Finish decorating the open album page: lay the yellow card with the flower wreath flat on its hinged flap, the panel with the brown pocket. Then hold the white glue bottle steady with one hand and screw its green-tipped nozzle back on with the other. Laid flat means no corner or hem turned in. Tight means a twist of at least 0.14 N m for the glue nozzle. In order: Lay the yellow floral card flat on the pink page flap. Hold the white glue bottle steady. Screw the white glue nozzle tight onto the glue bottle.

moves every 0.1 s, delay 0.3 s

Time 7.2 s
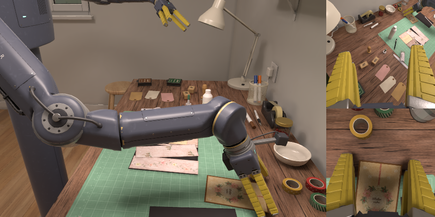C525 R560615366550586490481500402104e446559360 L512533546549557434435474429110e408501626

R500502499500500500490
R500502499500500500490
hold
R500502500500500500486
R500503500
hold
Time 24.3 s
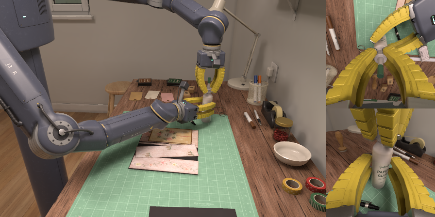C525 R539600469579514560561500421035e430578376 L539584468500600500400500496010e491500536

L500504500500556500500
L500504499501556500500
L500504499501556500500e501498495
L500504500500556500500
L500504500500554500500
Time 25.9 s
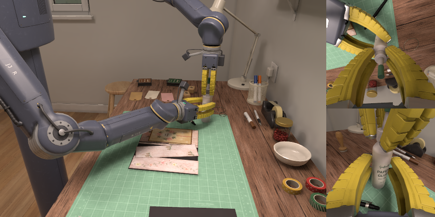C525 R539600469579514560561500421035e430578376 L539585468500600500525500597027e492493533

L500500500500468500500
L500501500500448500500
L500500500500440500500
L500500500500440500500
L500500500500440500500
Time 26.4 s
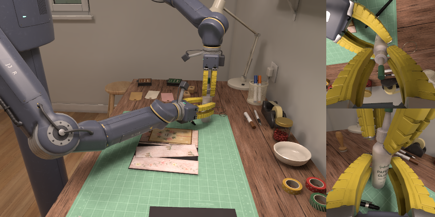C525 R539600469579514560561500421035e430578376 L539585468500600500505500600027e492494533

L500500500500439500500
L500500500500439500500e498512505
L500500500500439500500
L499501500500439500500
L500500499500439499500
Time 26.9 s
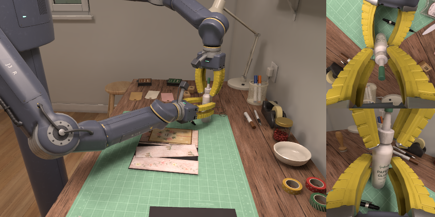C525 R539600469579514560561500421035e430578376 L539586468500600500413500550027e491497534

L500500500500439499500
L500500500500439500500
L500500500500439500500
L500501500500440500500
L500500500500440500500
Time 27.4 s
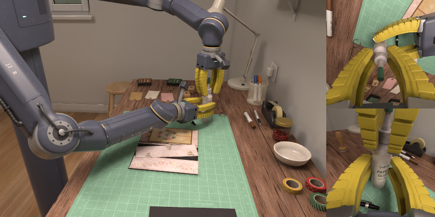C525 R539600469579514560561500421035e430578376 L539586468500600500417500445027e490503536

L500500500500439500500e497515501
L500500500500439500500e496517501
L500500500500439500500
L500500500501440500500
L500501500501440500500
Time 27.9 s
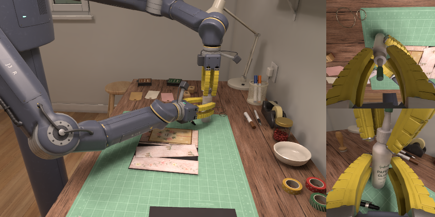C525 R539600469579514560561500421035e430578376 L539586468500600500523500403027e489511537

L500500499500439500500
L499500500500439500500
L500500500500439500500
L500501500500439500500
L500500500500439500500
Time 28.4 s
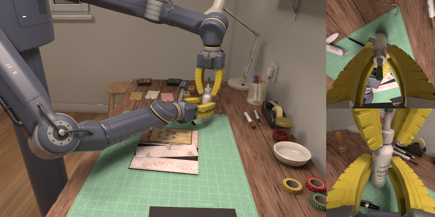C525 R539600469579514560561500421035e430578376 L539586468500600500594500467027e487517537

L500500500501449500482
L500500500501471500500
hold
hold
hold
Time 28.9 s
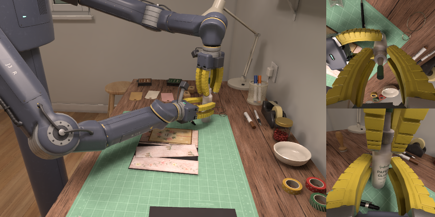C525 R539600469579514560561500421035e430578376 L539585468500600500575500566027e485525536

hold
hold
L500500500500500500497
L500500500500500500497
L500500500500500500497
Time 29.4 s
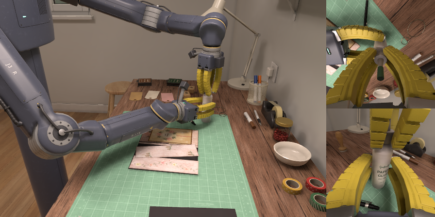C525 R539600469579514560561500421035e430578376 L539586468500600500569500572012e485525535

L500500499500509500500
L500500499500531500500e501495501
L501500500499549500500
L501500500499557500500
L500500500500558500500
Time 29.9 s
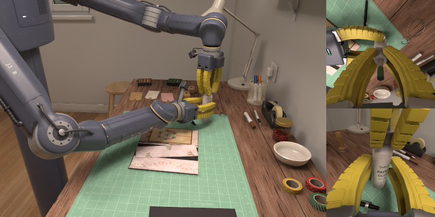C525 R539600469579514560561500421035e430578376 L539586468500600500572500569011e485525535

L500500500500558500500
L500500500500558500500
L501500500500558500500
L500500499500559500500
L500500499500559500500
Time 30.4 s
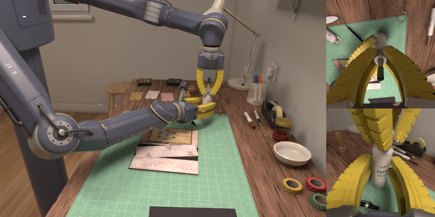C525 R539600469579514560561501421035e430578376 L539586468500600500598500478011e487518537

L500500500499558500500
L500500500499558500500
L501500500500558500500
L500500499500558500500
L500500499500558500500e502492498
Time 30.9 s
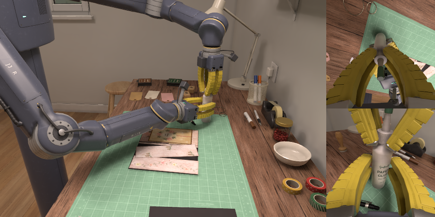C525 R539600469579514560561501421035e430578376 L539586468500600500529500404011e489510537

L500500500500558500500
L501500500500558500500
L501500500499559500500
L500500500499559500500
L500500500500558500500
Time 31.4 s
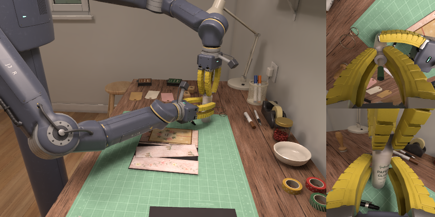C525 R539600469579514560561501421035e430578376 L539586468500600500424500436011e490503536

L500500499500558500500
L501500499500558500500
L501500500500558500500
L500500500500558500500
L500500499500553500500
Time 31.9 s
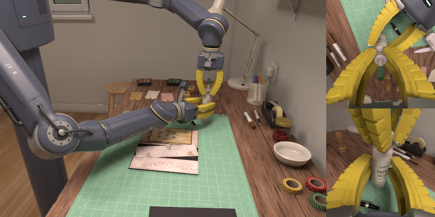C525 R539600469579514560561501421035e430578376 L539586468500600500407500536011e491498534

L500500499500539500500
L500500500500525500500
L500500500500512500500
hold
hold
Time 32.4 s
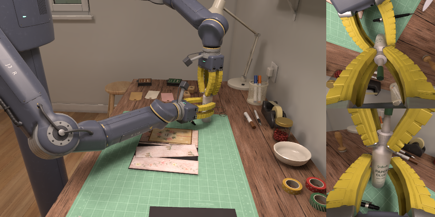C525 R539600469579514560560501420036e429578376 L539586468500600500463500593011e492495533

L500501500500506500500
L500501500500511500500
L500500500500508500500
hold
hold
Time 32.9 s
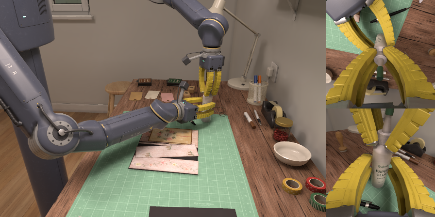C525 R539600469579514560561500421035e430578376 L539586468500600500478500598011e492494533

L500500500500500500515
hold
hold
hold
hold
hold
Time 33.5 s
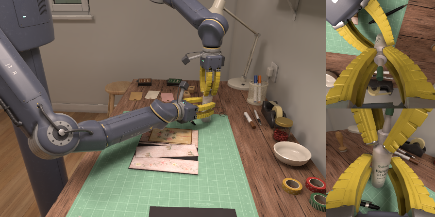C525 R539600469579514560561500421035e430578376 L539586468500600500483500598010e492494533

L500500500500497500500
L501498500500481500500
L501497500500467500482
L500497500500473500500
hold
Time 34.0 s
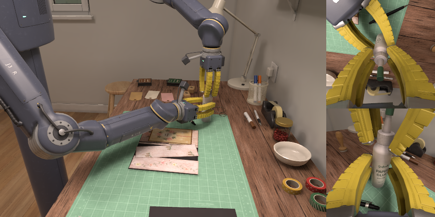C525 R539600469578514560561500421035e430578376 L539586468500600500478500598027e492494533

hold
hold
hold
L500500500500502500500
L500500500500513500500
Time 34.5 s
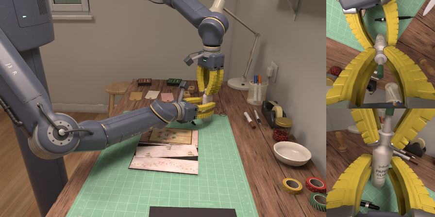C525 R539600469579514560561500421035e430578376 L539585468500600500450500587012e492495533

L500500500500524500497e500501501
L500500500500519500500
L500500500500508500504
hold
hold
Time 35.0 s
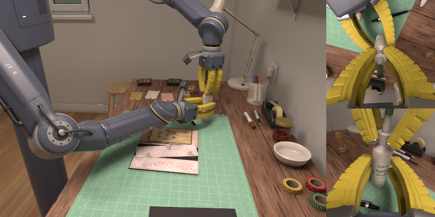C525 R539600469579514560561500420035e429578376 L539585468500600500470500595012e492495533

hold
hold
L500500500500517500500
L500500500500532500500
L500500500500526500500
hold
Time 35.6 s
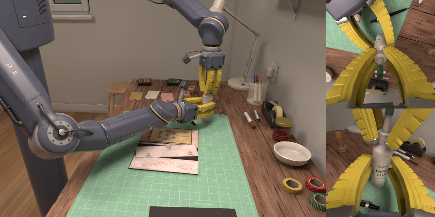C525 R539600469579514560561500421035e430578376 L539585468500600500473500596011e492495533

hold
L500500499500501500507
L500500499500501500532
hold
hold
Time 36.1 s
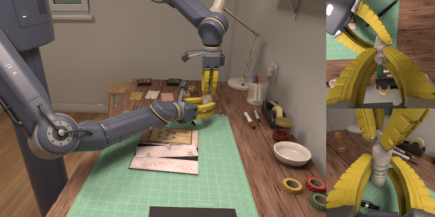C525 R539600469579514560560500420035e429579376 L539585468500600500503500600010e492494533

hold
hold
hold
R500500500500500500536 L500498501
L500486500
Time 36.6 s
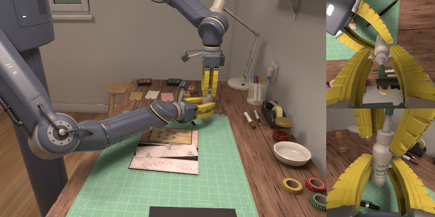C525 R539600469578514560561500421035e430578376 L539585468500600500504500600043e492494533

L500471500
L500460500
R499500499 L498457501
R491498493 L486460504
R482497486 L474466508
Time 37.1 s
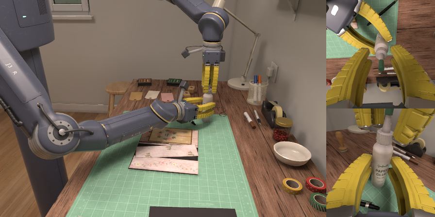C525 R539600469578514560561500421040e430578376 L539580468500600500504500600043e492490534

R476495482 L472474510
R473494480 L477481508
R470492477 L486491505
R469490476
R473489479 L499501500
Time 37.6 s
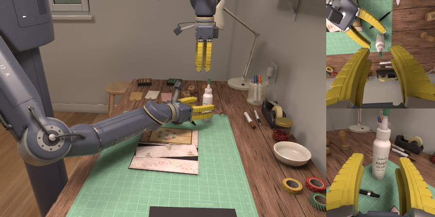C525 R532599464579514560561500421071e426578368 L531560471501600500504500600043e490475543

R479492485
R489495492 L500500500
hold
hold
hold
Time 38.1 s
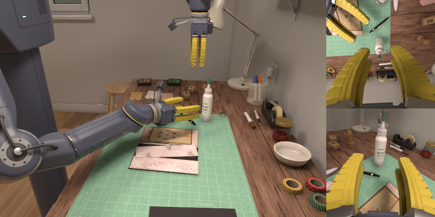C525 R518594453579514560561500421071e416576352 L527558472500600500504500600043e489473545

hold
hold
hold
hold
hold
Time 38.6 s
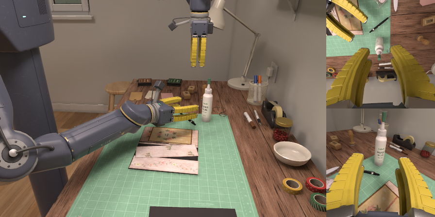C525 R517594452578514560561500421071e415576351 L527558472500600500504500600043e489473545

hold
hold
hold
hold
hold
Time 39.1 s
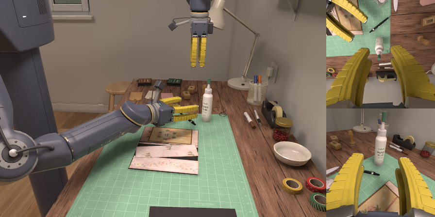C525 R517594452578514560561500421071e415576351 L527558472500600500504500600043e489473545

done
